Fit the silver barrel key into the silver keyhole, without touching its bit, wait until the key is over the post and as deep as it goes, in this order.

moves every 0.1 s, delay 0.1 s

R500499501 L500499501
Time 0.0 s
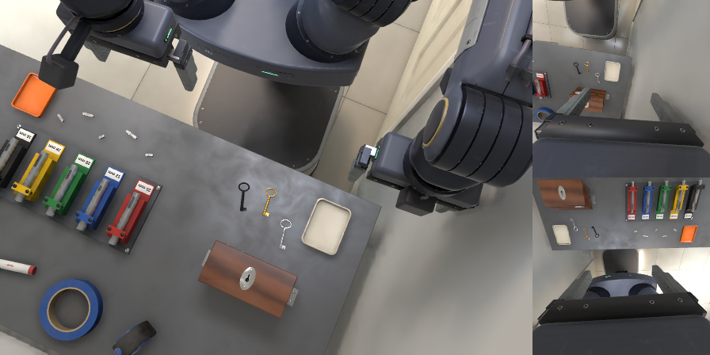C578 R462632313500600500406500534110e438580387 L544645276500600500594500466110e570583350

L500500501
L498502500499502500500
L496506497499506500500
R499500502 L493511495498509501500
L490517492497513501500
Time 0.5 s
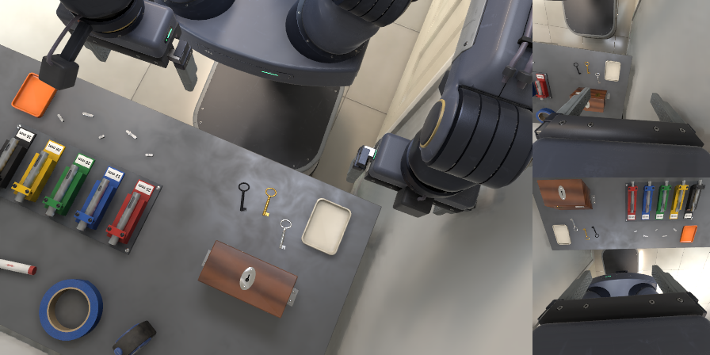C578 R462632313500600500406500534110e438580387 L543646275500600499593500463110e570584349

L488521490496517501500
L486524489495520501500e493500491
L483528488494524501500e490500490
L480532488493527500500e489500488
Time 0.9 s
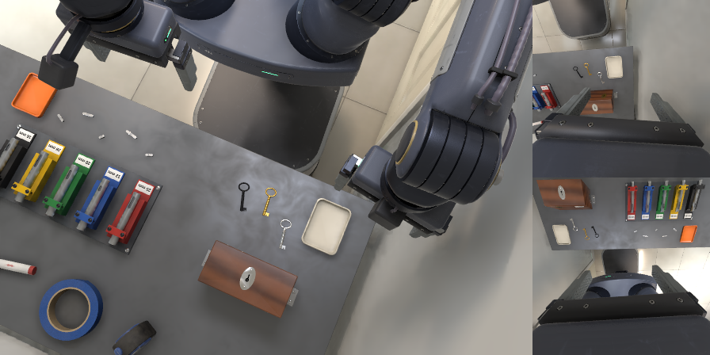C578 R462632313500600500406500534110e437580387 L538655271498600495582499443110e568584346

L479535488492530499500e489501487
L478536489491532499500e488501487
L478537491491534498500e486502487
L477539494490536497500e484501487
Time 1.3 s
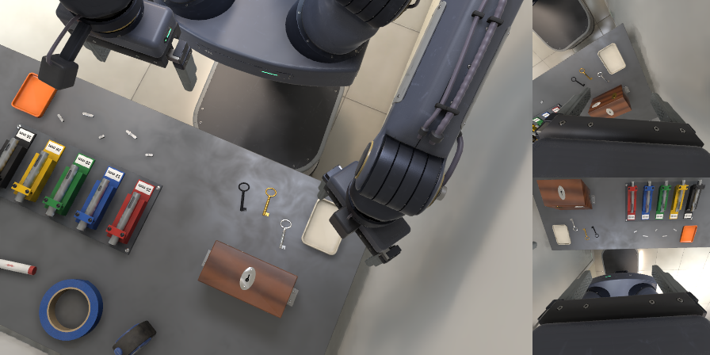C578 R462632313500600500406500534110e437580387 L530669265494599486551491414110e563584341

L477539496488537496500e482501488
L479537498487538495500e480501489
L480535500486539494500e478501490
L482533503485540492500e477502491
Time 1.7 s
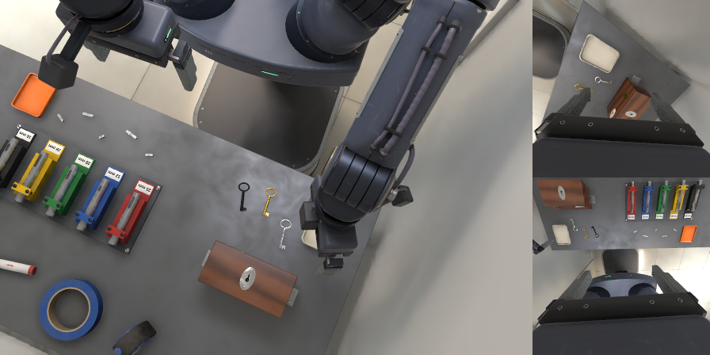C578 R462632313500600500406500534110e437580387 L521686263490596475499475403110e556585335

L484529505484539491500e476502492
L487525506484538489500e475502494
L489521507483537488500e474502495
L491517508483535488500e474502497
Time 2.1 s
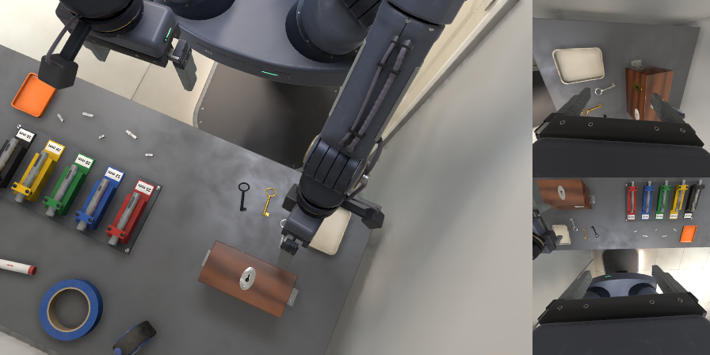C578 R462632313500600500406500534110e437580387 L514699264484591462445460427110e546585332

L493513509483533487500e475502499
L496508509482531486500e476502500
L496505509483529486500e476502502
L498501509483526486500e477502502
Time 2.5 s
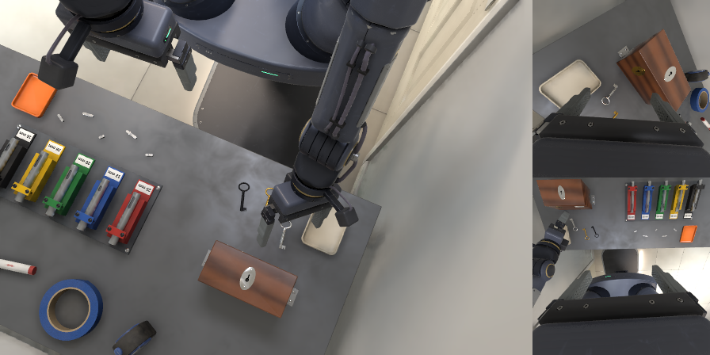C578 R462632313500600500406500534110e437580387 L511705267478583449411461474110e535586331

L499499509484524487500e479503503
L499497508485522487500e481503504
L499496507486518488500e483503504
L500495506488515489500e485502504
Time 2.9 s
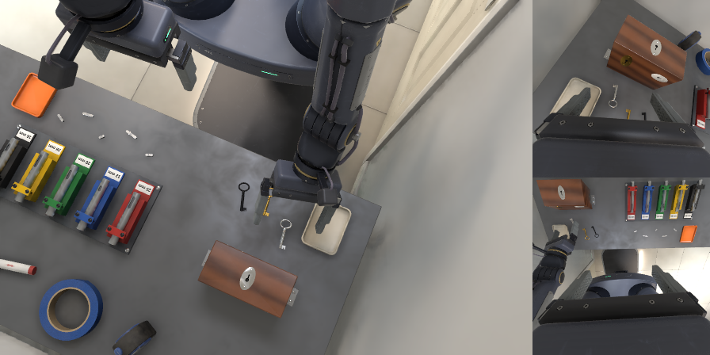C578 R462632313500600500406500534110e437580387 L510705271474575439404479515110e527587333

L501495506490512491500e488502503
L500495505492510493500e490502502
L500496504494507495500e493502502
L500497503496504497500e496501501
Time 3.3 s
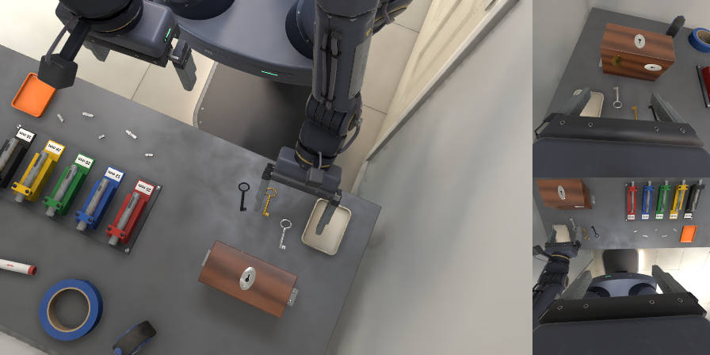C578 R462632313500600500406500534110e437580387 L510703273471569433407496536110e521588334

L501499501498502499500
hold
hold
L500499501
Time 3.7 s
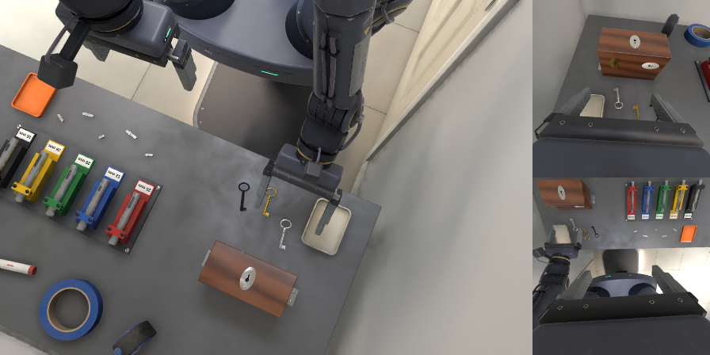C578 R462632313500600500406500534110e437580387 L510703273470567432408500540110e521588334

hold
L500499501
L500499501
L500498502
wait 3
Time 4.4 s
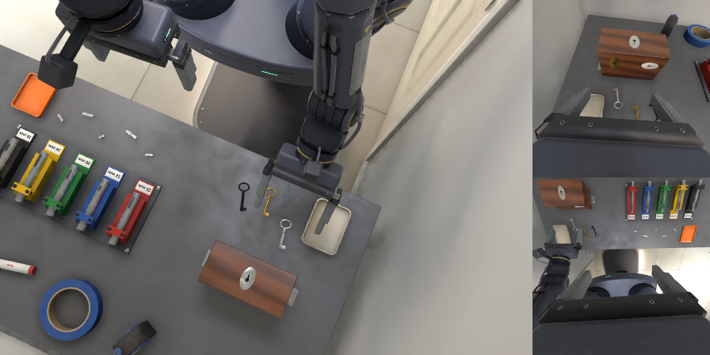C578 R462632313500600500406500534110e437580387 L510702274470567432408500540110e521588335

L500505500498500500460
L500511499497500501460e475516487
L500513499496500502460e469522484
L499512499495500502500e470524483
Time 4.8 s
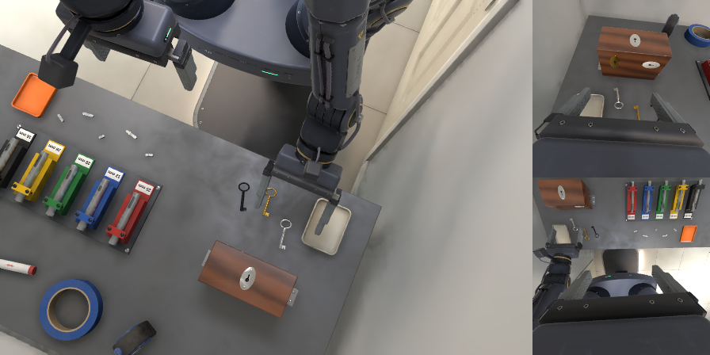C578 R462632313500600500406500534110e437580387 L510705273470565430408500540110e516591332

L500512499494500502500e471526481
L500513500494500502460e472529481
L500513500494501502460e477530481
L500513500494501503468e481531479
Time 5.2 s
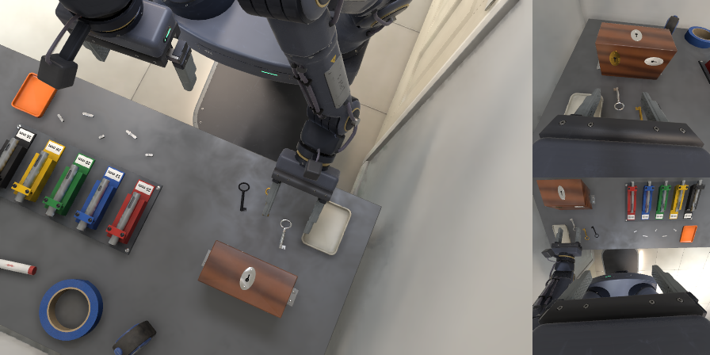C578 R462632313500600500406500534110e437580387 L510710272468559426408500540066e504602325

L500513499494500503500e484530479
L500512499495500502500e488528481
L500513500496500501500e494524482
L500513500e499520484
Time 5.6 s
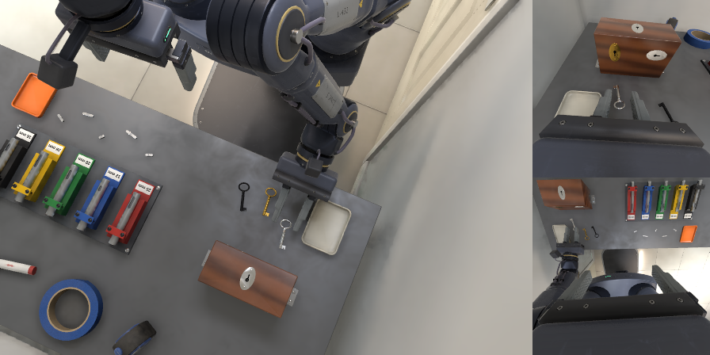C578 R462632313500600500406500534110e437580387 L509716272466552422408501540034e497614317

L500512501499500501500e500516487
L500509501e499512492
L501506501e502507493
L500505501e505503493
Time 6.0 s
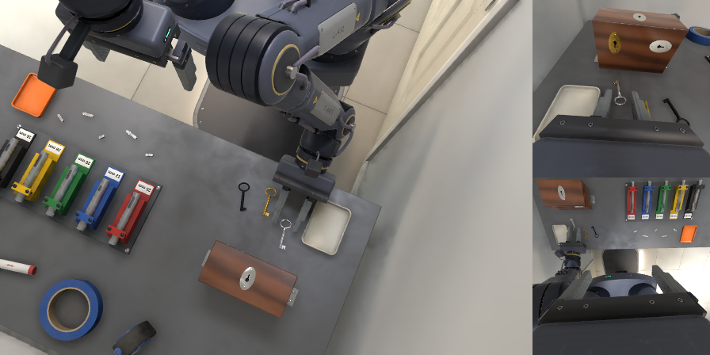C578 R462632313500600500406500534110e437580387 L509721272465550420408500540034e497621311

Le505501495
hold
hold
L500501500500500499466
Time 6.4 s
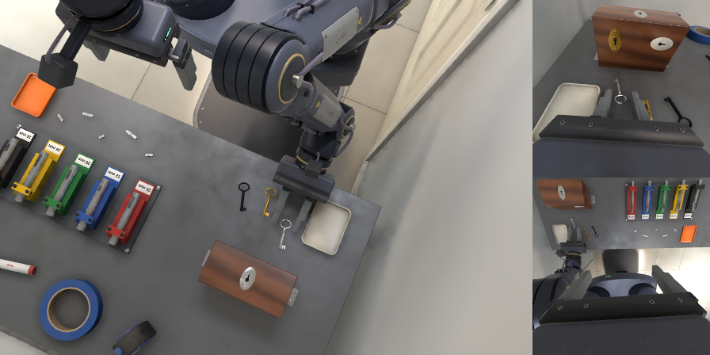C578 R462632313500600500406500534110e437580387 L509722272465549420408500540034e498622309

hold
hold
hold
hold
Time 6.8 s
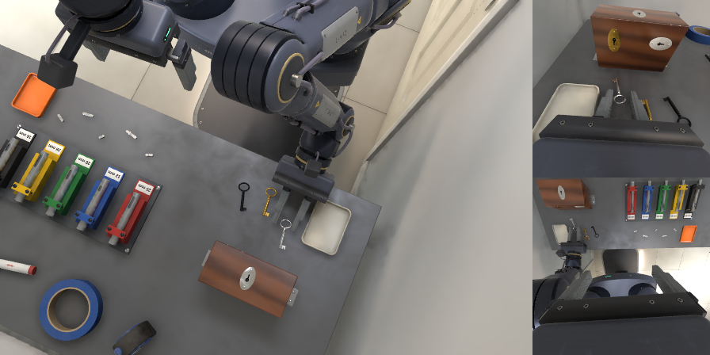C578 R462632313500600500406500534110e437580387 L509722272465549420409500540023e498622309

hold
hold
hold
L502489503504499501500e497483515
L502476503508497502500e496464534
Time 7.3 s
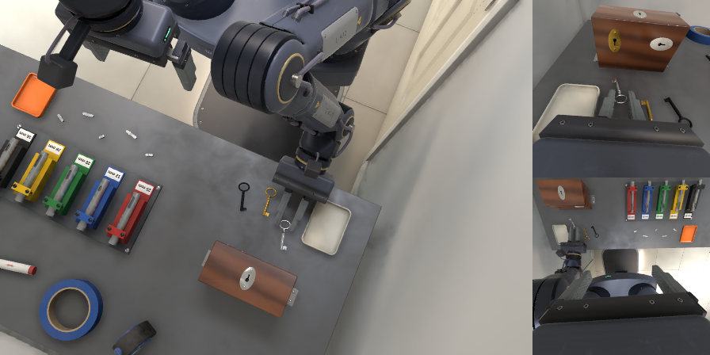C578 R462632313500600500406500534110e437580387 L509722272465549420408501540022e498622309

L501463501514493504500e510439554
L501456500520489506500e533424566
R501499501 L503456498523484507500e559426564
L503462495523481507500e577443547
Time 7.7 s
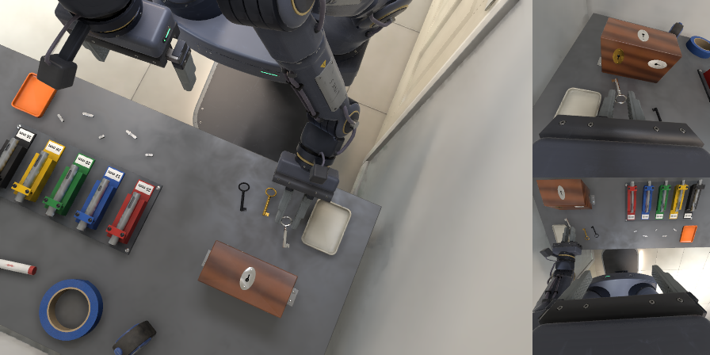C578 R462632313500600500406500534110e437580387 L510708272469562428406488531022e503599329

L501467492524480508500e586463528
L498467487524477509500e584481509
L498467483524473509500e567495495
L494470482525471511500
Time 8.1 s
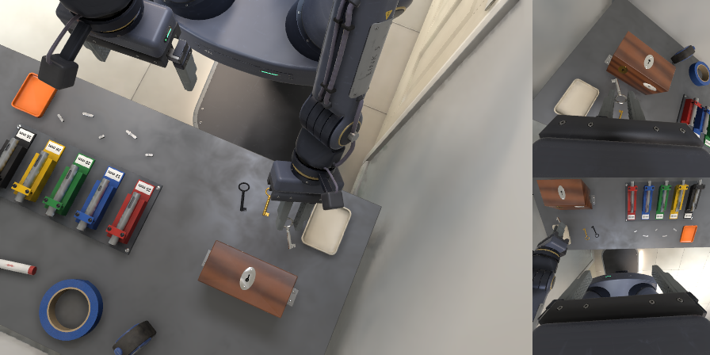C578 R462632313500600500406500534110e438580387 L510694268479581445404472495022e537582343

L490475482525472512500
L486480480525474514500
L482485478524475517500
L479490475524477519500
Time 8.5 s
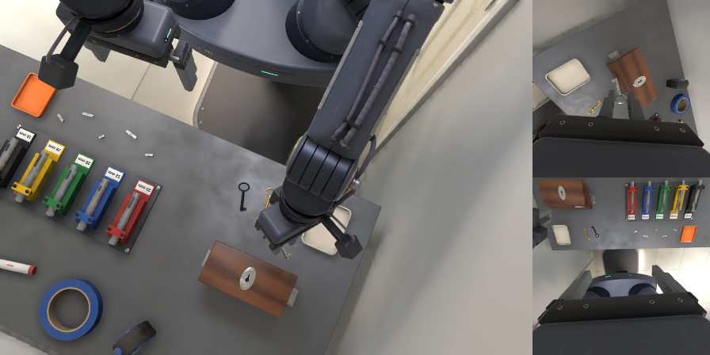C578 R462632313500600500406500534110e438580387 L506682259481593469423467446022e547584335

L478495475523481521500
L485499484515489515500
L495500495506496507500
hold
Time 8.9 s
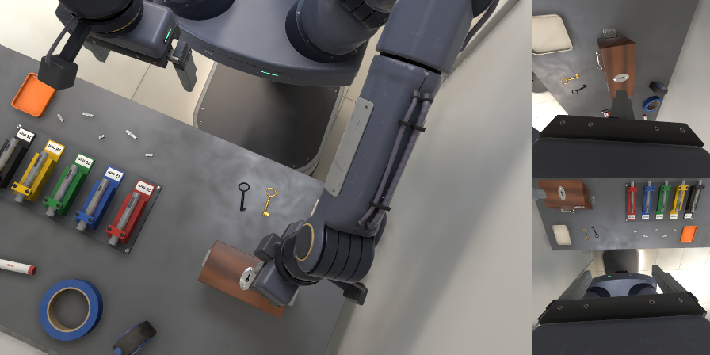C578 R462632313500600500406500534110e438580387 L498680249462592491449471419000e544591321

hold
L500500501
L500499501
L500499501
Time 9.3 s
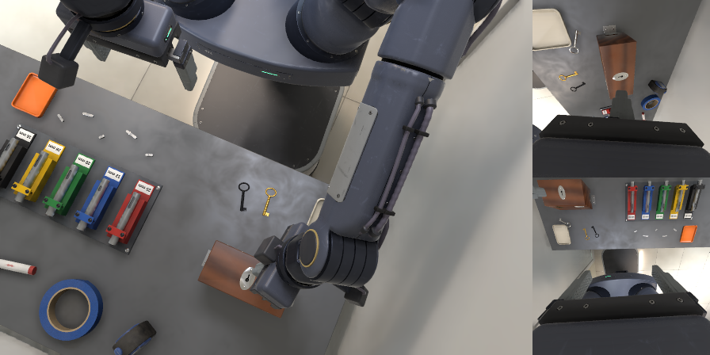C578 R462632313500600500406500534110e438580387 L497680249461592492450471418000e545591321

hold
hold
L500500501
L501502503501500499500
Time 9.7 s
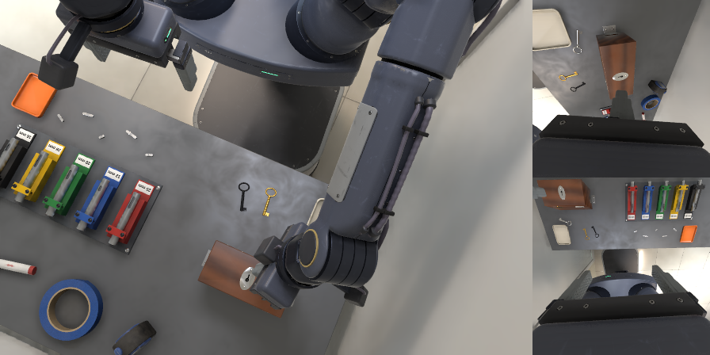C578 R462632313500600500406500534110e438580387 L497680249461592491450471418000e545591321

L503507507502500496500
L505513511503500493500e497502497
L507518515504501491500e498503496
L511522518505501488500e496503495
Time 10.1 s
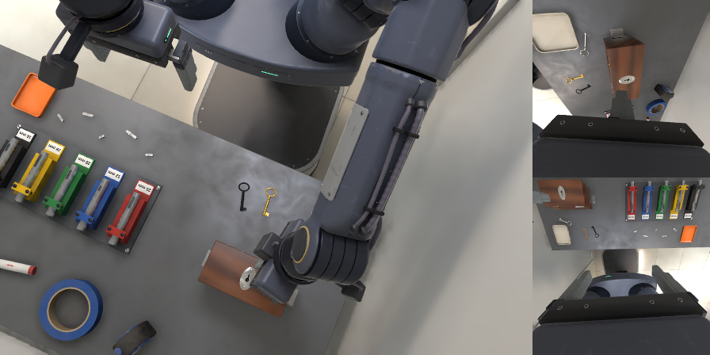C578 R462632313500600500406500534110e438580387 L499684252467594495448477417000e544592320

L514525521505501485500e493503495
L517527523505502483500e492504495
L521528524504503480500e491505494
L524527523502503478500e490505494
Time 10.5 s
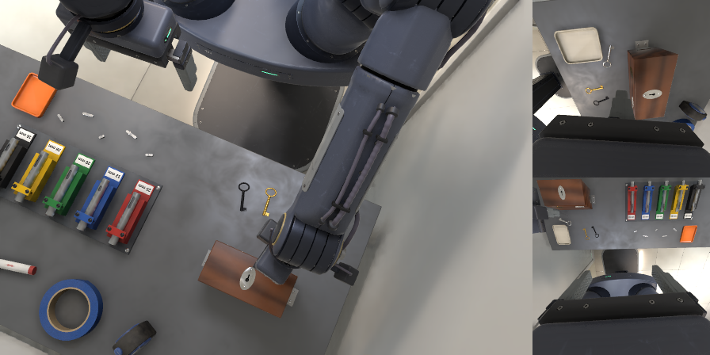C578 R462632313500600500406500534110e438580387 L506695261489599502443496418000e542593318

L525525521500503477500e489506493
L526522518498505477500e489506493
L526519514496506477500e489507493
L524515509493508478500e488507493
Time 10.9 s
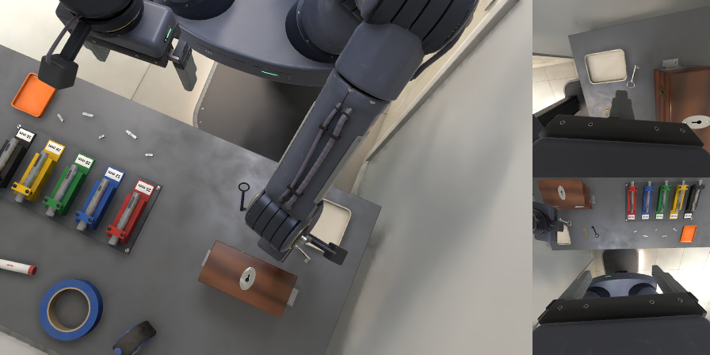C578 R462632313500600500406500534110e438580387 L516705269522597501440515421000e538595316

L520511504490509480500e487507494
L515508501488511481500e487507494
L508506497487512484500e487508493
L502505494486514487500e488508494
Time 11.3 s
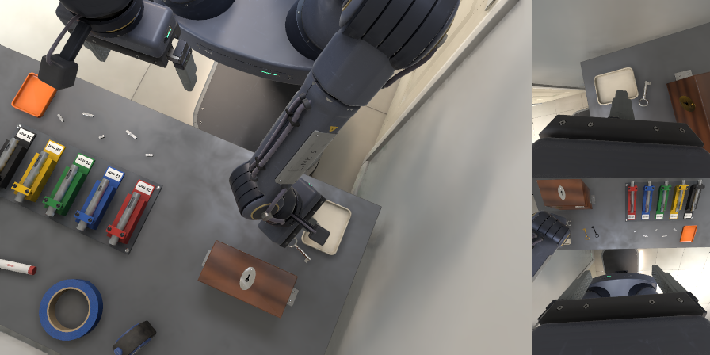C578 R462632313500600500406500534110e438580387 L524710270548586483435521427000e533598313

L495503493485514491500e489508495
L490503493485515494500e489508495
L485501494486515497500e490506496
L481502495488515499500e490506496
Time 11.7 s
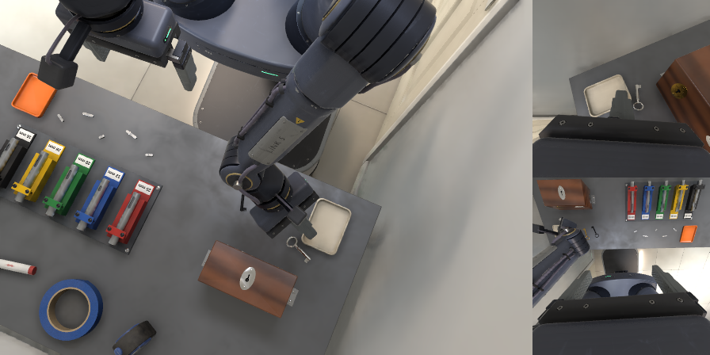C578 R462632313500600500406500534110e438580387 L521712267551574455423515438000e528601311

L479502497490515501500e491506496
L479502499491513502500e492505497
L480502501492511503500e493505497
L482502502494510503500e495504498
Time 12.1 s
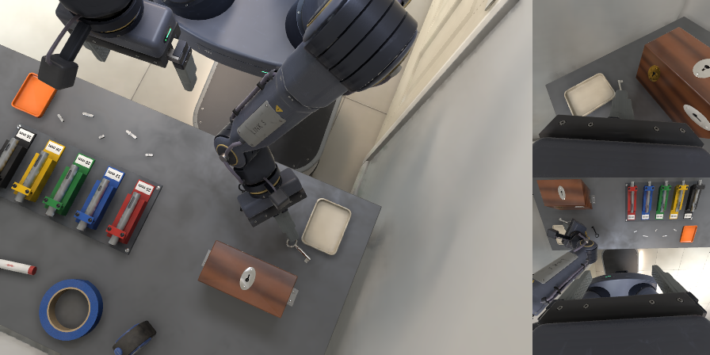C578 R462632313500600500406500534110e438580387 L512713265539567436412506453000e524604310

L486501502496508503500e497502499
L490500502498505503500e498501499
L495500502e499501499
L499500501499501500500
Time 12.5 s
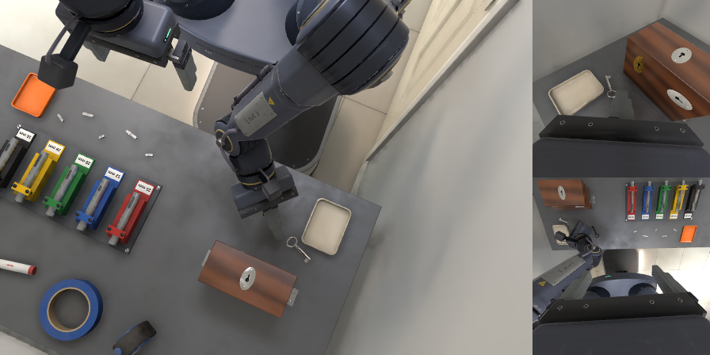C578 R462632313500600500406500534110e438580387 L507714266529565430408500462000e523605309

hold
L500499501500500500500
hold
L501500500500500500530
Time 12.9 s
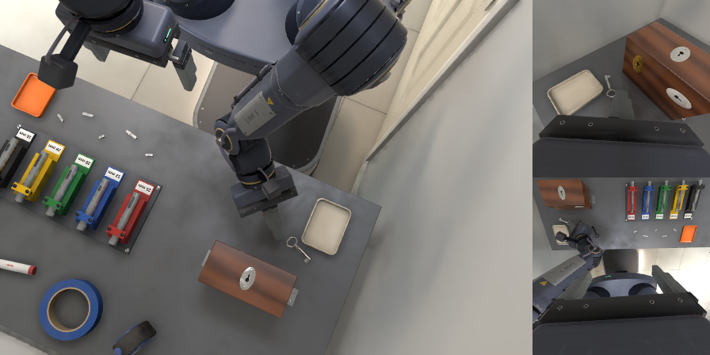C578 R462632313500600500406500534110e438580387 L507714266529564429408500462000e522605309

L503501496
L504503493
L505506491
L505508492
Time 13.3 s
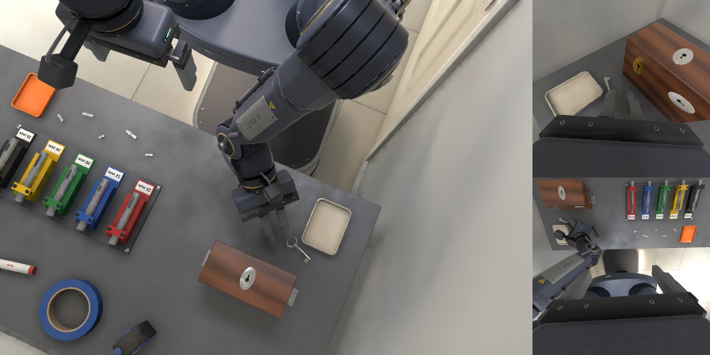C578 R462632313500600500406500534110e438580387 L508715264529564429407500462026e523606308

L503509493
L502509495
L502509498
L501508499
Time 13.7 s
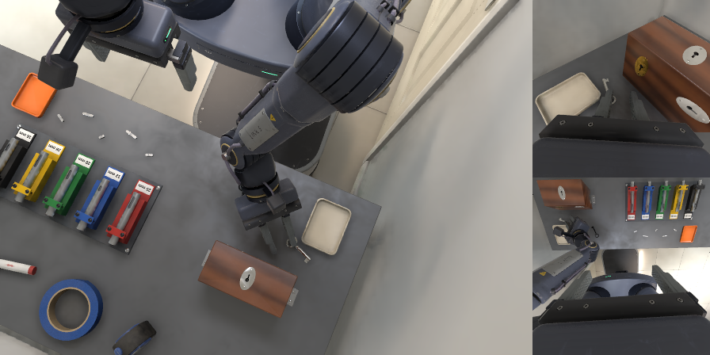C578 R462632313500600500406500534110e438580387 L509719261529564429407500462030e522609306

L500506500
L500504501
hold
hold
